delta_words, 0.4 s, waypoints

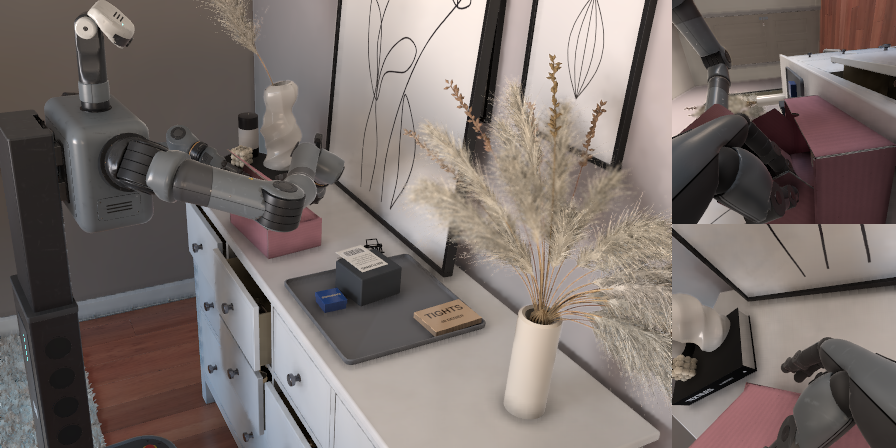R -95 824 1876, -81 37 46, 58 57 58, 96, tips 17 -11 122, 29 104 124, 6 105 125, -18 105 121. L -244 846 1913, 84 53 15, -27 16 95, 0, tips 17 -37 122, 24 -51 125, 6 -53 124, -14 -61 120. Base. Camera 1922, 1 45 89, 100 -3 0

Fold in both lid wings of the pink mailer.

R left 5 down 4 away 1 tipaway 0t500500500i500500500m500500500r500500500 L down 1 away 1 tipaway 0t503492498i499510496m500501499r500500500 B500500500
